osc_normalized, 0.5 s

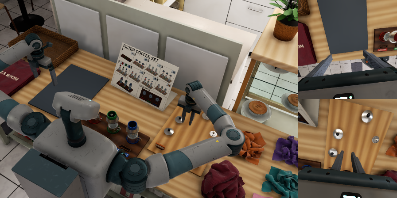R 625 -263 120, -1 0 -100, 0 -100 0, 32. L 422 543 236, 0 0 -100, 0 -100 0, 128. Base. Camera -389 -498 1381, 62 29 -73, 46 -89 3

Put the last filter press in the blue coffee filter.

[0.313, -0.654, -0.210, 0.000, 0.000, 0.000, 0.51, 0.000, 0.000, 0.000, 0.000, 0.000, 0.000, -1.00, 0.000, 0.000, 0.000]
